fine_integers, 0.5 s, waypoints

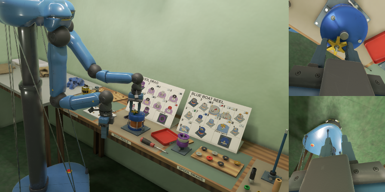R 317 -378 130, 0 0 -100, -35 -94 0, 24. L 533 -111 149, 0 0 -100, 94 -35 0, 43. Base. Camera 210 -1619 862, 23 90 -36, 97 -21 8
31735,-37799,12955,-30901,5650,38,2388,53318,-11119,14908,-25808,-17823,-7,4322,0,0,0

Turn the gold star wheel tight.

31744,-37797,12951,-30905,5650,43,2388,53323,-11121,14887,-31368,-753,-47,3822,-3,7,0
